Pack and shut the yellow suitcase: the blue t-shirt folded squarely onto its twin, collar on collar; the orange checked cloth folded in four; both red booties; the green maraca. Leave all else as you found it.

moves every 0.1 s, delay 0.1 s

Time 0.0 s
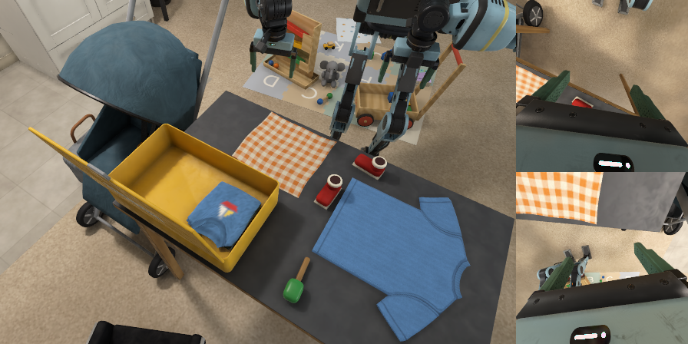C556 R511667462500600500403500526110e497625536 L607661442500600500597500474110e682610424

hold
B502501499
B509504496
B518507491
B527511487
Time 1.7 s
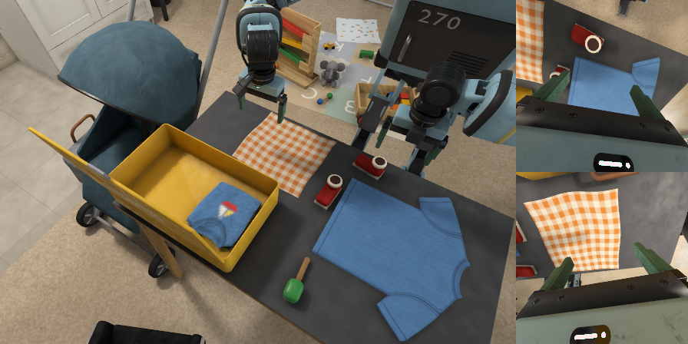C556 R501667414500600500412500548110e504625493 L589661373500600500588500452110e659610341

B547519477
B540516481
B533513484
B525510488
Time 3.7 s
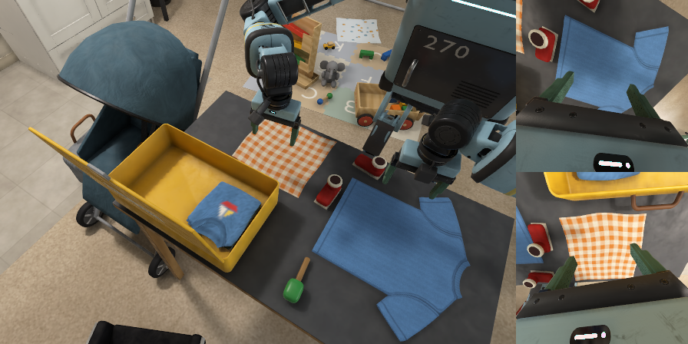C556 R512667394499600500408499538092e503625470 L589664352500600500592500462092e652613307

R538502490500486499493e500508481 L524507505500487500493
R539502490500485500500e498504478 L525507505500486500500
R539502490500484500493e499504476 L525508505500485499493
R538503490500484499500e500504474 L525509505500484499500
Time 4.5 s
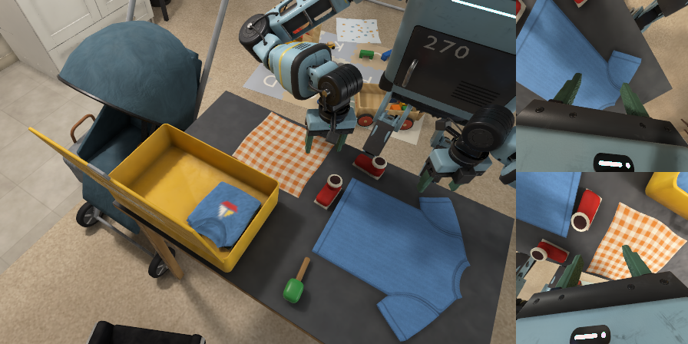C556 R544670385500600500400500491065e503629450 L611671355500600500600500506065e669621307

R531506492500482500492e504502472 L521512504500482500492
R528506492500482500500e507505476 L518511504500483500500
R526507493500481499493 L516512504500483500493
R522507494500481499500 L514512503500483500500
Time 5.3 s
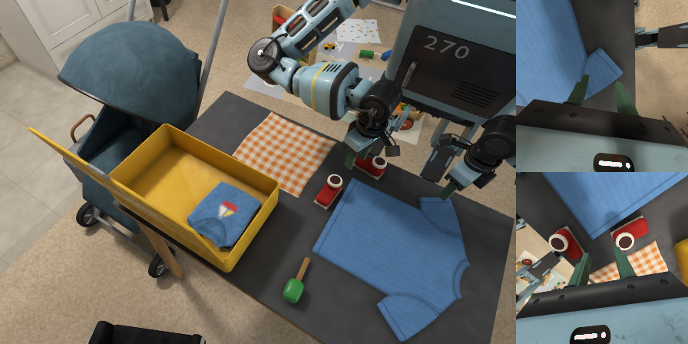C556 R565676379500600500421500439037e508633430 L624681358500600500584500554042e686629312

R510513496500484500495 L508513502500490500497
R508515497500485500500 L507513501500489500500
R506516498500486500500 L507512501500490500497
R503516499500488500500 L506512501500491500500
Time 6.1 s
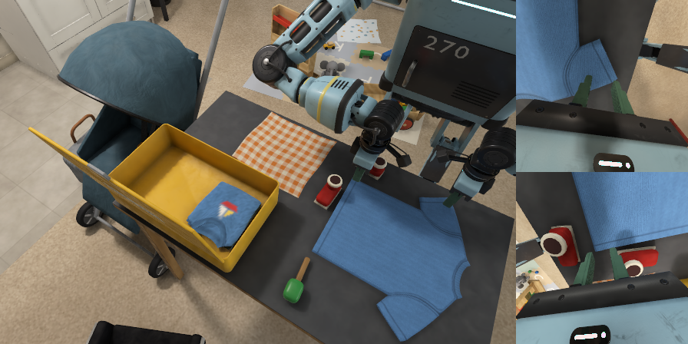C556 R570689377500600500446500416029e511635427 L630692359500600500564500577032e695634317

R500514500 L501509500500493500500
R500513500 L501508500500494500500
R500512501 L501507501500495500500
R501507500 L500504500
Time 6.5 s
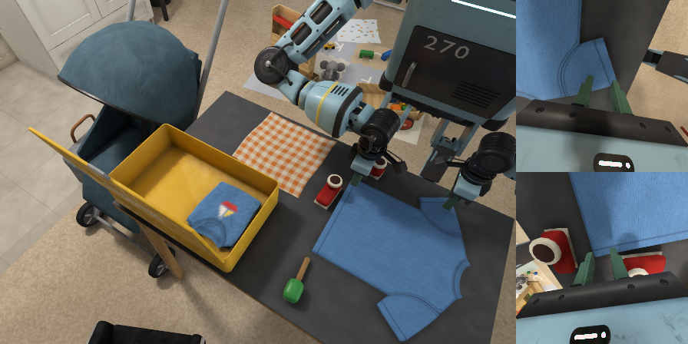C556 R570695377500600501446501416029e512637428 L630695359500600500556500583032e696636319

R500502500 L500502500500499500497
L500500500500500500497
hold
hold
hold
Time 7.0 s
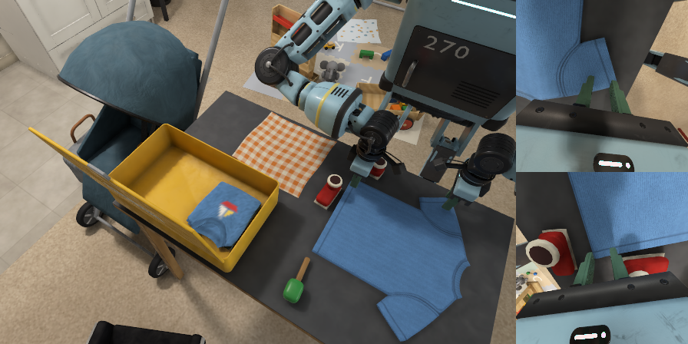C556 R570696377500600500446500416029e513638429 L631696359500600500554500584029e697636320

R500502500 L500502500
R500503499 L500504500
R501505499 L500505500
R501506499 L500505500
R500506499 L500506501
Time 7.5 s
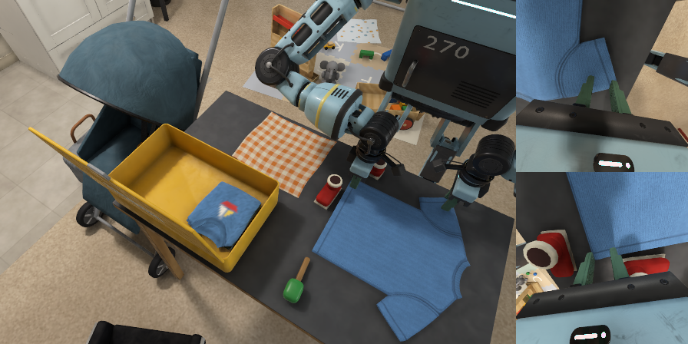C556 R570697377500600500445500416029e513638429 L631698359500600500554500584029e697636320

R500506499 L501507500
R500506499 L501506500
R500506499 L500506500
R500505499 L500505500
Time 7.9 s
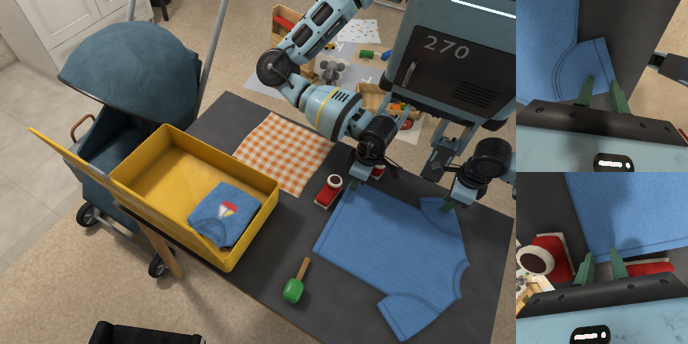C556 R570700377500600500445501416029e514639429 L631700359500600500554500584029e697637321

R500504500 L500504500
R500503500 L500505500
hold
hold
R499503499500500500494 L500503499500500500494
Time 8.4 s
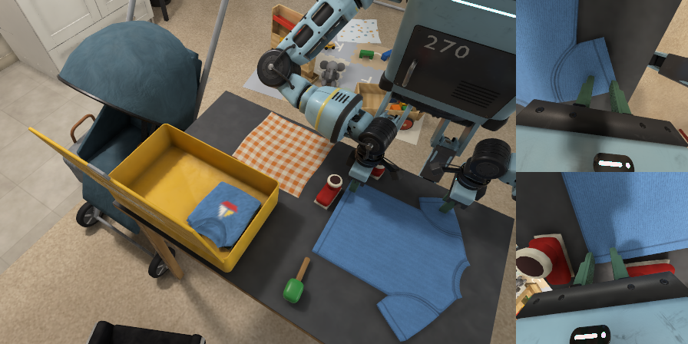C556 R570701377500600500445500416029e514639429 L631701360500600500555500584029e697637321

R499502498500500500490 L499502498500500500490
L498502497500499500490
R499502499500500500497 L499502497499499500497
R498502498 L499502497
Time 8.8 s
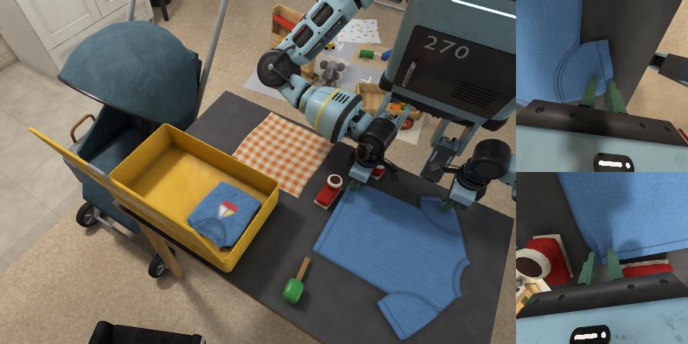C556 R570701376500600500445500416019e514639429 L630701359500600501554499584019e697637321

R498502498500500500495 L499502497500500500492
R498502497 L498502496500500500500
R498502497500500500494 L498502496499500500495
R497502496500500500494 L498502495499500500495
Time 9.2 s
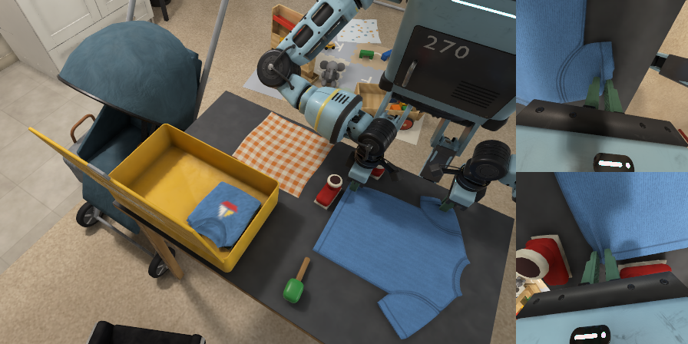C556 R569701375500600500445500416011e514639429 L630701358500600500554500584011e697637321

R497502496 L498502495
hold
hold
R499502499500500500490
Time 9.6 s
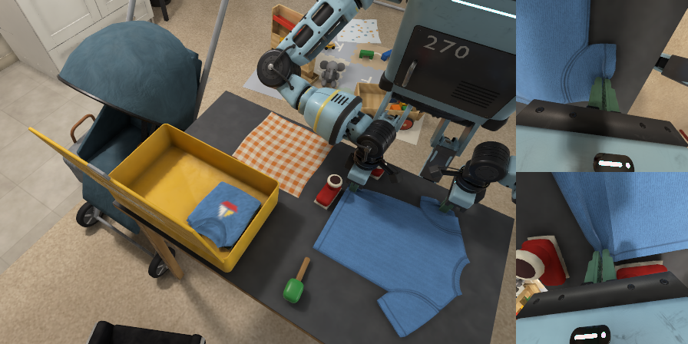C556 R569701374500600500446500416005e514639428 L629701357500600500554500584004e696637320

hold
hold
R499501499502500499500 L499495497502500499500
R499499499504500497500 L497489494504500497500
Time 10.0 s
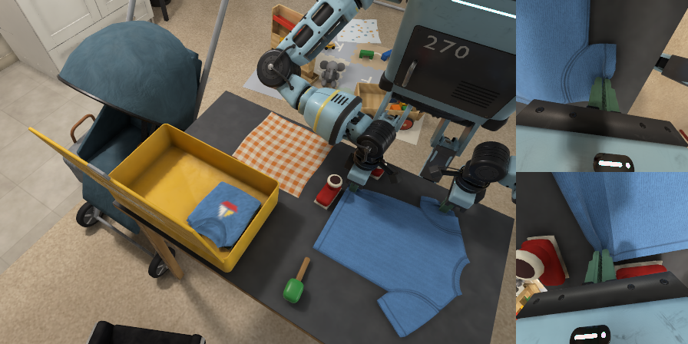C556 R569701374500600500446500416004e514639428 L629701357500600500554500584003e696637320

R499498498505500497500 L496485493505500497500
R499496498505500497500 L495484493505500497500
R499496498505500497500 L495485492504500497500
R498496498505500497500 L494485491504500497500
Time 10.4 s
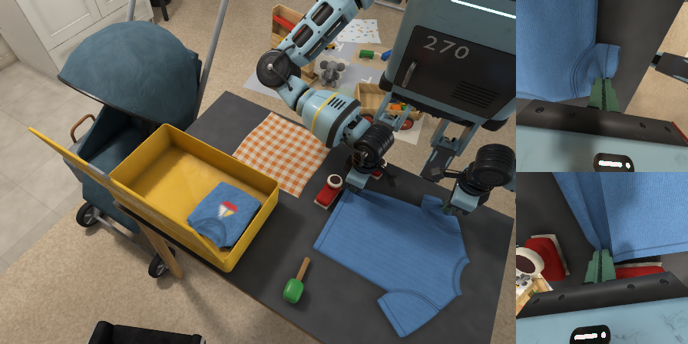C556 R568700373505600507446508416004e514638426 L627694354505600507554491583003e695634317

R498496497505500497500 L493486490505500497500
R498496497505500497500 L492487488505500497500
R498497497505500497500 L492488487505499497500
R498497497505500497500 L492489487505500497500
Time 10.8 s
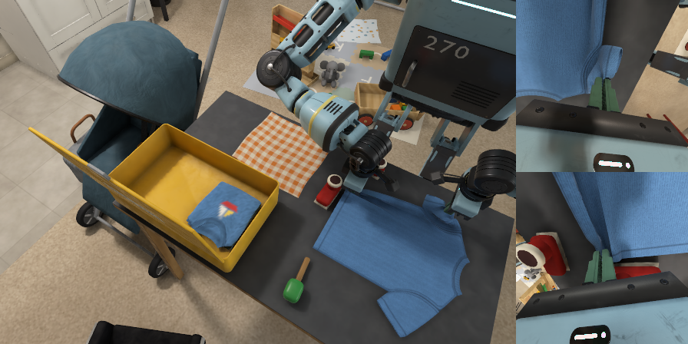C556 R567698372509599514446517417004e514637424 L624688349509599514554483583003e691631314

R498497497504500497500 L491490486505500497500
R498497496504500497500 L491491485504500497500
R498497496505500497500 L491493485504500497500
R497497496505500497500e500495492 L490494484505500497500
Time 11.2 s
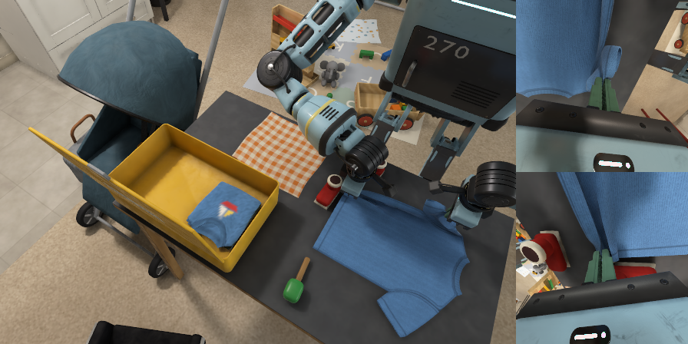C556 R566697371514597521448525419004e514636422 L620684343514597520553475581003e688628312

R497498496505500497500 L490495484505500497500
R497498496505500497500 L490496484504500497500
R498499497505500497500 L490498484504500497500
R498499496504500498500 L489499483505500498500
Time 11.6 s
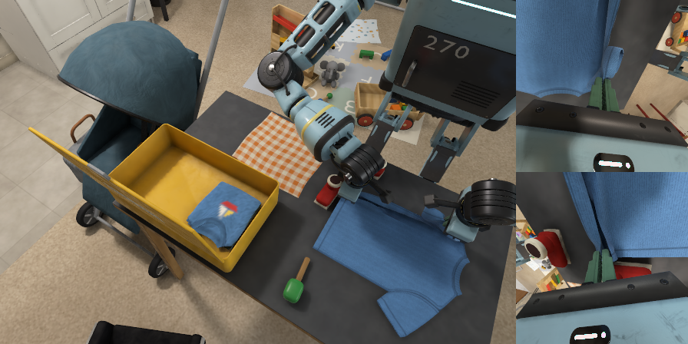C556 R565696369518594528449533421004e515635419 L616682336518594527551467579003e683626310

R497499496504500498500 L490502484505500498500
R497499496505500497500 L490503484504500497500
R498500496505500497500 L490504485504500497500
R498500497505500497500 L491504486504500497500
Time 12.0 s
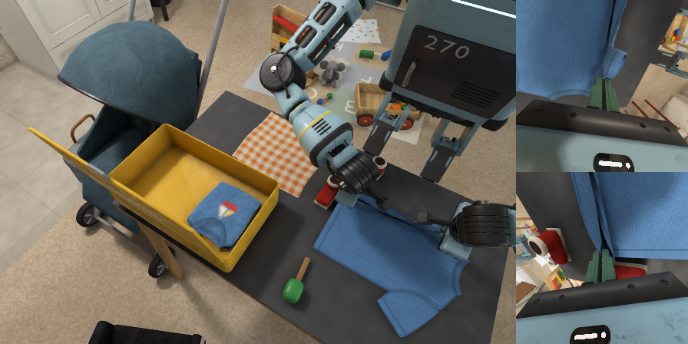C556 R564695367522591534450541423004e516634416 L611683329522591534550460577003e677626309

L495503491
hold
R500500500
hold
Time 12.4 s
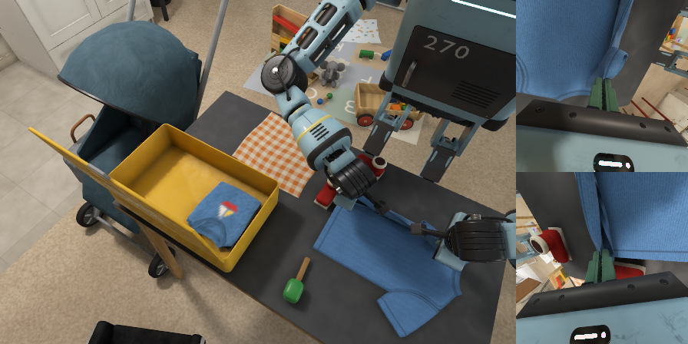C556 R564695367524590537451544425004e517634414 L609684326524590536549456575003e672626309

hold
hold
hold
R499500499502500499500 L497504495502500499500
R498501497504500498500 L493508489504500498500
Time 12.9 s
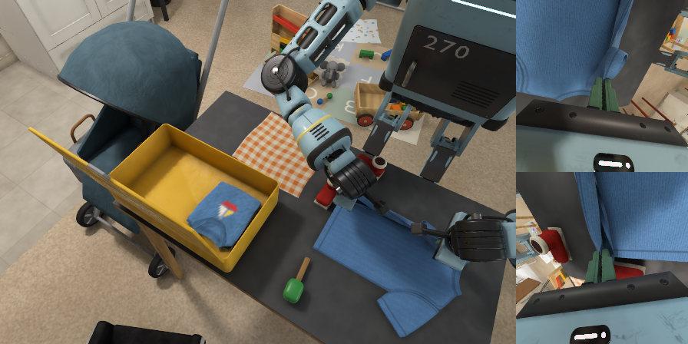C556 R564695367524590537451544425004e517634414 L609684326524590537549456575003e673626309

R498501496505500497500 L492509487505500497500
R498501497505500497500 L492510488505500497500
R498502497505500497500 L493511489505500497500
R499502498505500497500 L494512490505500497500
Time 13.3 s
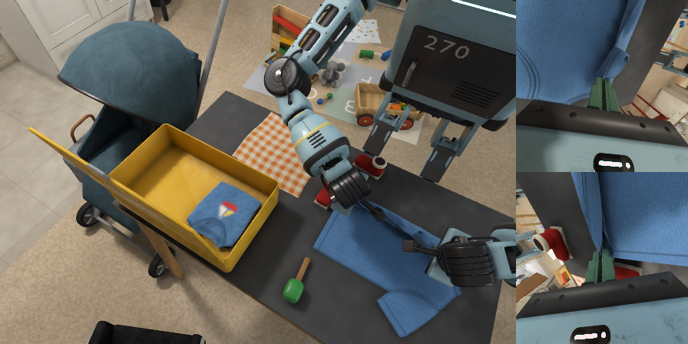C556 R563696365528586543453552428004e518634412 L605688321528586543547448572003e666626310

R499502498504500497500 L495513491504500497500
R499503498504500497500 L496514492504500497500
R499503499505500497500 L496514494504500497500
R499502499505500498500 L497513495504500498500
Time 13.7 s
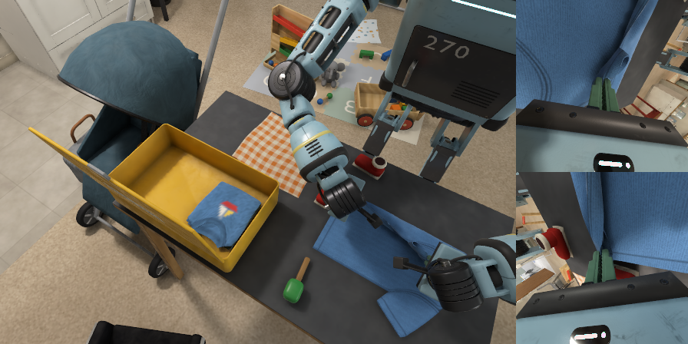C556 R562697364532581549456558432004e521634409 L603694317532581549544441568003e657627313

L498508497502500499500
R500501500501500499500 L500503499
hold
R500500501500500500500
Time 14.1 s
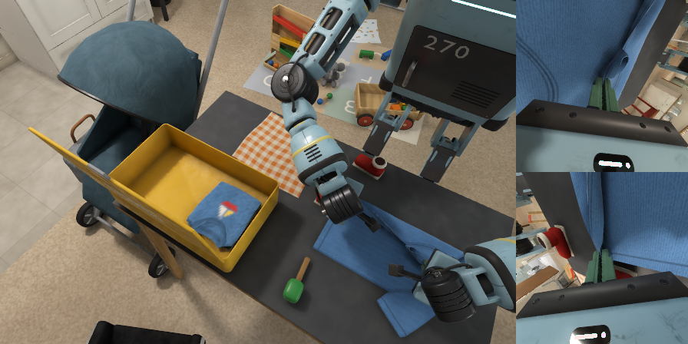C556 R562697364534579552457562434004e523635407 L603697316533579552543439566003e652627315

R500500500
hold
R500500500500500500514 L500500500500500500515
R500499500
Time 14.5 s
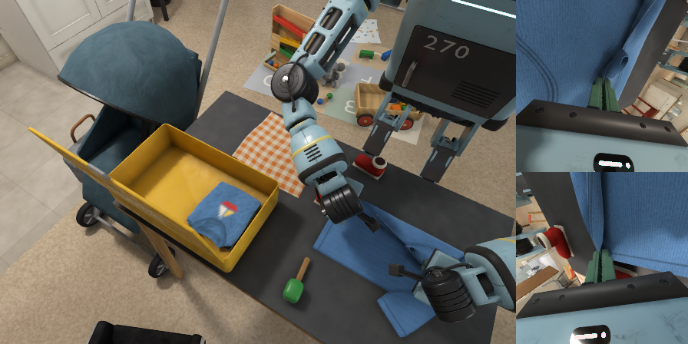C556 R562697364533579552457561434004e523635407 L603697316533579551543439566003e652627315

R500498500 L499499500
hold
R499500499499500501500 L499500499499500500500
R498501497497500502500 L498501497497500502500
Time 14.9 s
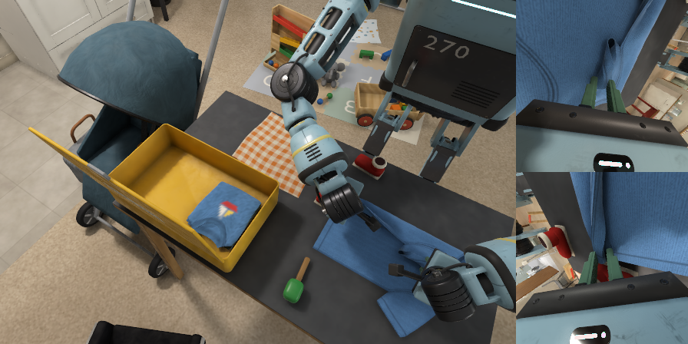C556 R562697364533579551457561434018e522635407 L603697316533579551543439566018e652627315

R496501494494500503500 L496501494494500504500
R495502492492500505500 L496502492492500505500
R495502491491500506500 L495502491491500506500
R494502490490500506500 L494502490490500506500
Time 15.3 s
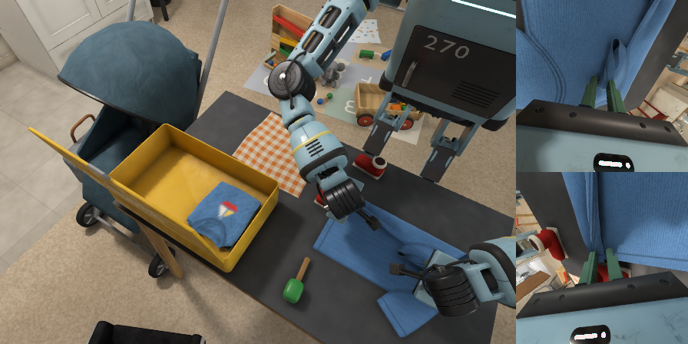C556 R560698361528585544453552428018e521634408 L601697313528585544546448572018e654627314

R493501489490500506500 L493501489490500506500
R493500489491500505500 L493500489491500506500
R493499488492500504500 L493499488492500505500
R493498488493500504500 L492498488494500504500
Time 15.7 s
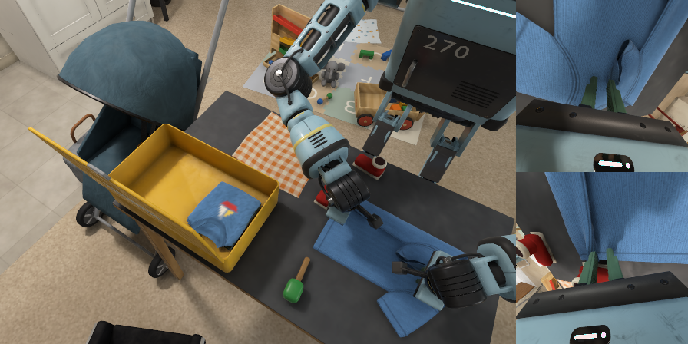C556 R557698357521593531450537422018e519633410 L598697309520593531550463578018e658626312

R493496488494500504500 L493496488494500504500
R493492489495500504500 L493493489494500504500
R493489489494500504500 L493489489494500504500
R493486489494500504500 L493486489494500503500
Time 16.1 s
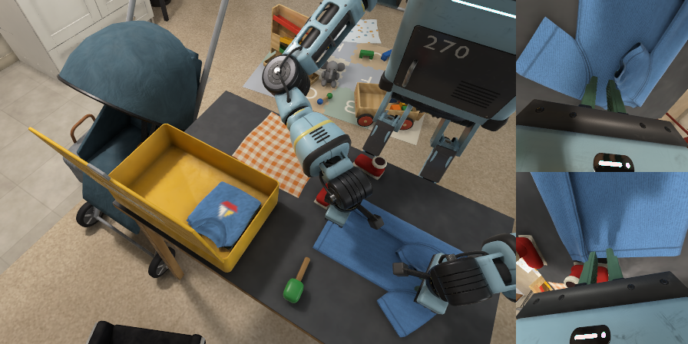C556 R554695352515596523448527419018e517631409 L595695304514596523552473581018e659624310

R495487492495500503500e493491498 L495488492495500503500
R498493496 L498494497
L500498499
R500500500
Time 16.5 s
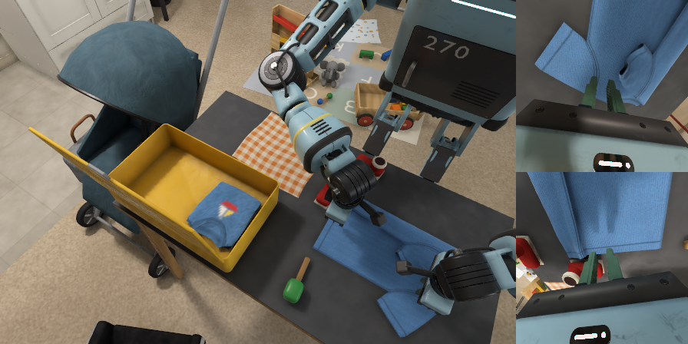C556 R552691349511598517447521418018e515628409 L593691301511598517553480582018e661622309

hold
R498500498 L498501498
R495500493498500501500 L494501492498500501500
R492500488497500502503 L491500487497500502503
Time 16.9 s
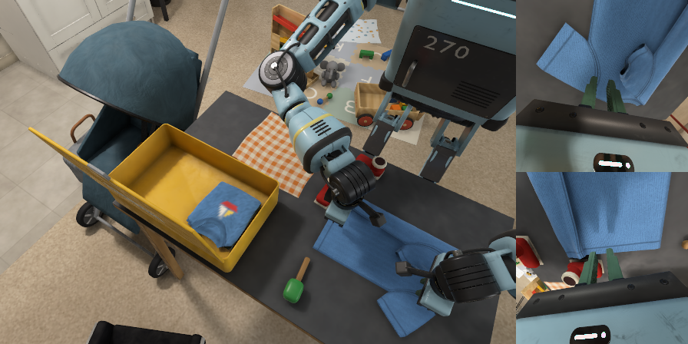C556 R552691348511598517447520418018e515628409 L592691300511598517553480582018e660622309

R490501485497500502500 L490500485497500502500
R490501484496500502500 L489501484496500502500
R490501483495500503500 L488501482495500503500
R489501483495500503505 L488502483495500503505
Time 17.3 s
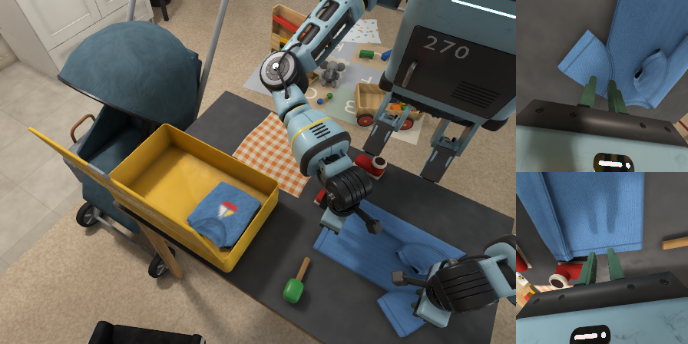C556 R547692342508599512446514417021e516627407 L588692293508599512554486583021e656621309

R490502484495500503500 L488502483495500503500
R491504486494500504500 L490503485494500503500
R492504488494500504500 L491504488494500504500
R494505490495500503500 L493506490495500503503
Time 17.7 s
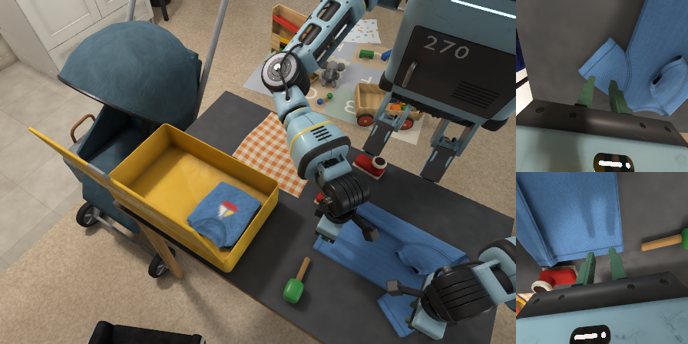C556 R543693335502600504446505416026e516626405 L583693286503600504554495584026e652619310

R495508492 L495508492497500502500
R497511495499500501503 L496510495
R498512497 L497512497
R499511498 L498511498
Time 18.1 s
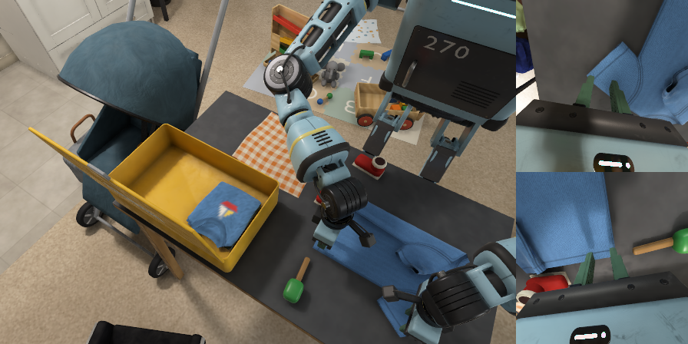C556 R541697332500600500446500416029e518627404 L580696284500600500554500584029e650620311

R499510499 L499509499
R500508499 L500507500
R500507500 L500506500
R500505500 L500504500
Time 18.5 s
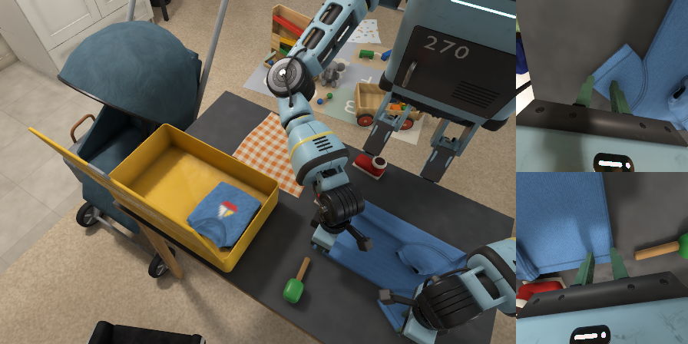C556 R541701332500600500445500416029e520628403 L580700283500600500554500584029e647622313

L500502500
R500502501500500500497
R500502501500500500496
hold
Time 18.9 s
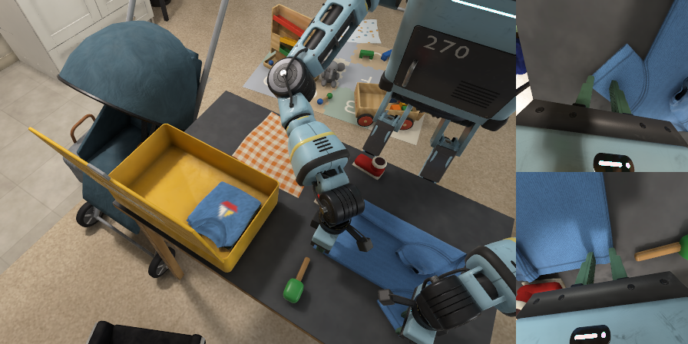C556 R541701332500600500446500416025e520629403 L580701283500600500554500584029e647622314

R499502500500500500503
hold
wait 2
R500502501 L500501501
R501502502500500500496 L501501501500500500493
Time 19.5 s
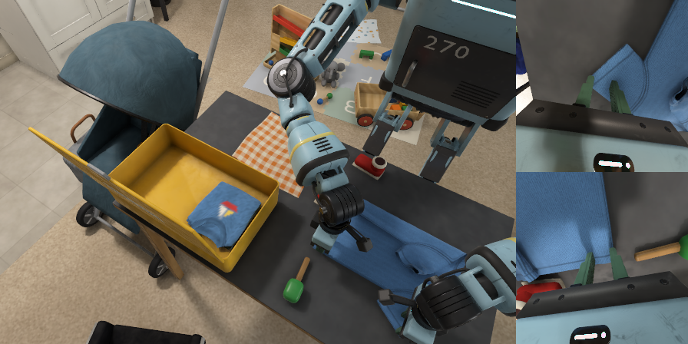C556 R541701332500600500446500416028e520629403 L580701283500600500554500584029e647622313

L501501502
R501502503500500500490 L502501502500500500497
R501502503500500500496 L502501502
R501502503 L501501502500500500496
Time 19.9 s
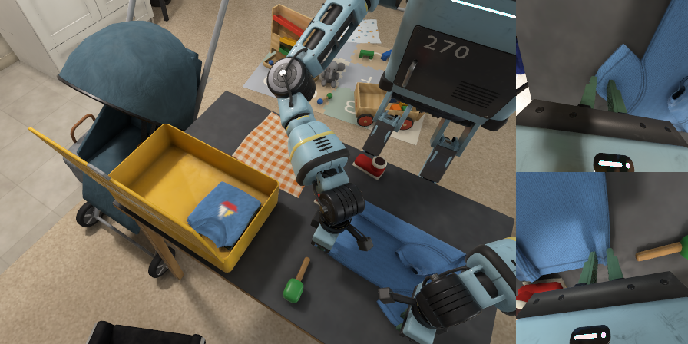C556 R541701332500600500446500416017e520629404 L580701284500600500554500584020e648622313

R501502503500500500496 L501501502
R502502503500500500490 L501501502500500500496
R502502504500500500496 L502501503
R502502504500500500503 L502501503
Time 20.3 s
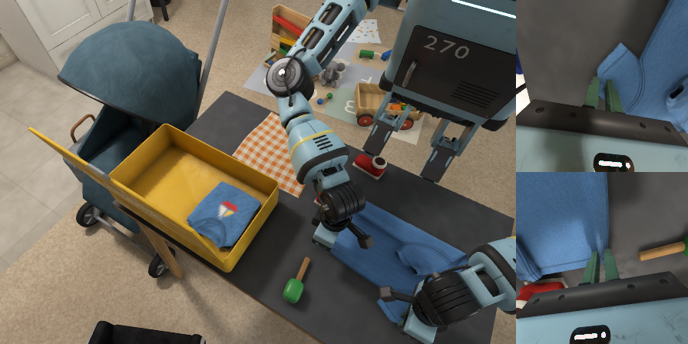C556 R542701333500600500446500416010e519629405 L581701285500600500554500584012e649623313

L502501502
R500502502
hold
R500502501500500500494 L500501500500500500494
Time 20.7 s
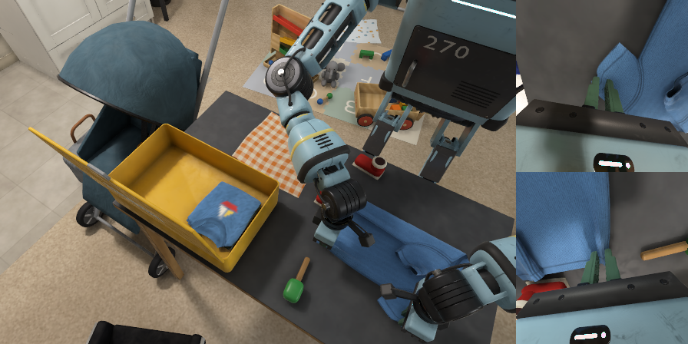C556 R542701334500600500446500416012e519629405 L582701286500600500554500584012e650623312

R500502501501500500494 L500501500500500500494
hold
R499502501 L500501499500500500495
hold
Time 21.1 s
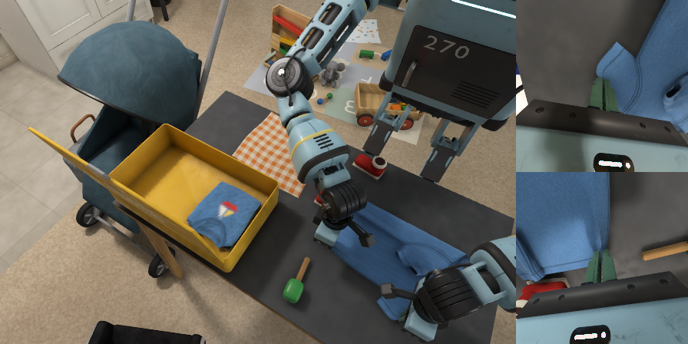C556 R543701334500600500446500416005e519629405 L582701286500600500554500584002e651623312

hold
hold
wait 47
L500497499
L500494499
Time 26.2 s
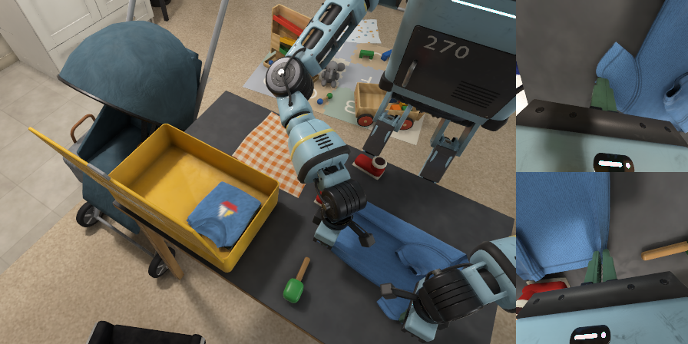C556 R543701334500600500446500416005e519629405 L582701286500600500554500584000e651623312

L500492499
L499491501500500500534
L499493501
L498495501
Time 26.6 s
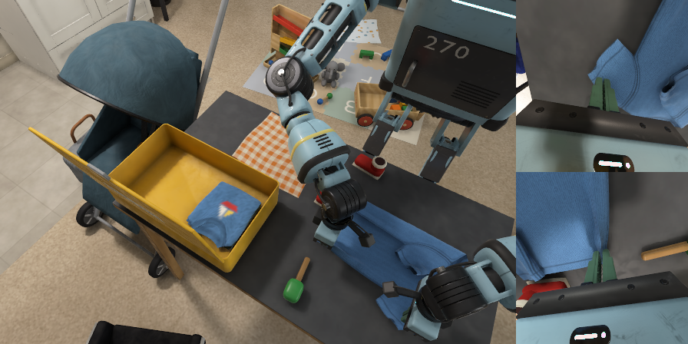C556 R543701334500600500446500416005e519629405 L582698286500600500554500584009e652622311

hold
hold
L499500500
hold
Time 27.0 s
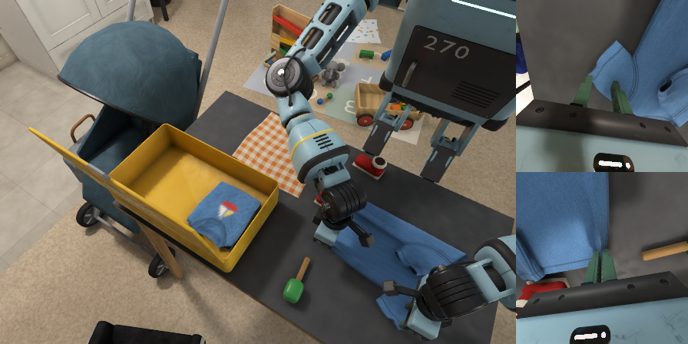C556 R543701334500600500446500416005e519629405 L581697286500600500554500584034e652621311

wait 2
L500502501
L500504501
L500506501
L500507501
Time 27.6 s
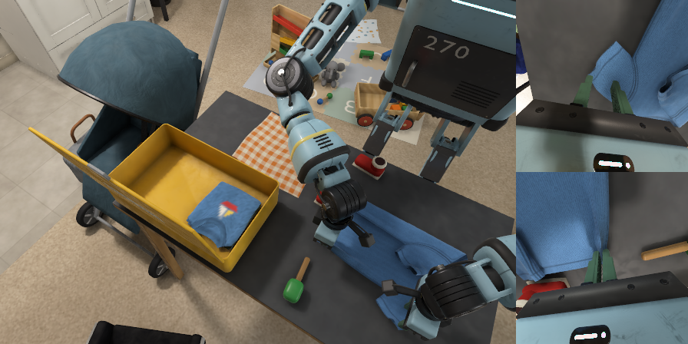C556 R543701334500600500446500416005e519629405 L581697287500600500554500584034e651622311

L500508502
L500508502
L501507501
L501505501
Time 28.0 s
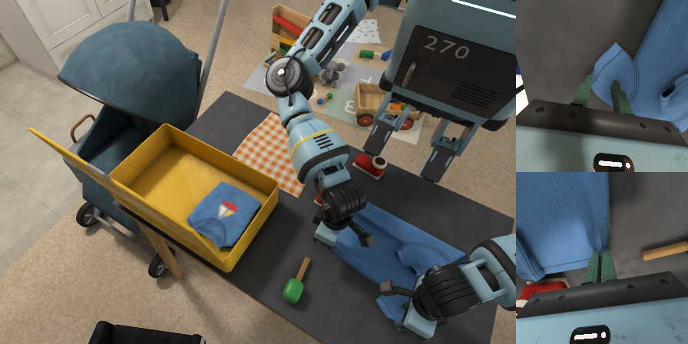C556 R543701334500600500446500416005e519629405 L581700287500600500554500584034e651623312

hold
hold
L501502501500500499494
hold
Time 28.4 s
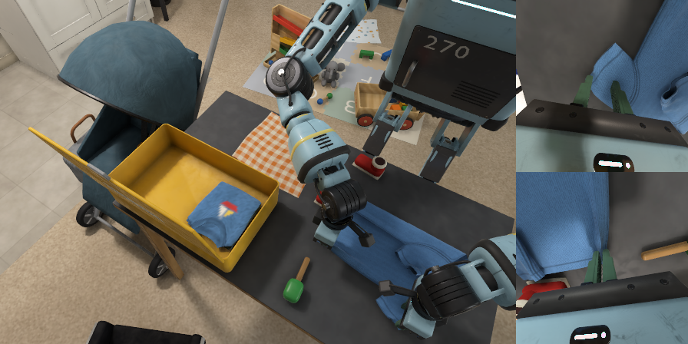C556 R543701334500600500446500416005e519629405 L581701287499600500554500584033e651623313

hold
hold
L501502501500500500497
hold
hold
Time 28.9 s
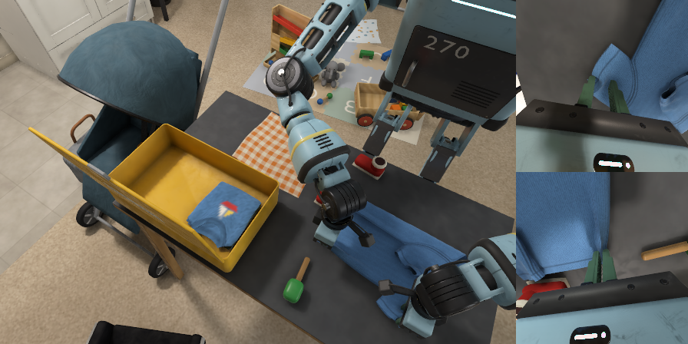C556 R543701334500600500446500416005e519629405 L581701288500600499554500584025e651623312

hold
L501502501501500500495
hold
hold
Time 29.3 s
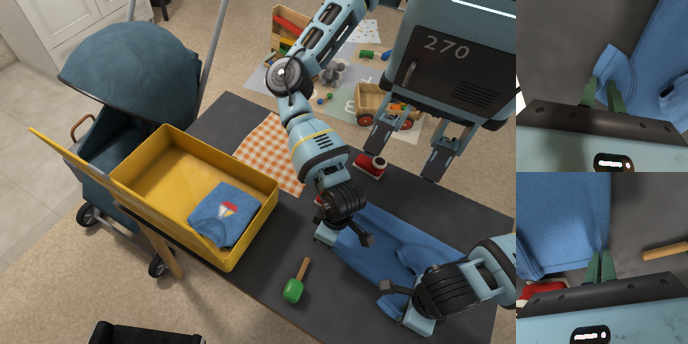C556 R543701334500600500446500416005e519629405 L581701288500600500554500584020e651623312

hold
L501502501500500500497
hold
hold
hold
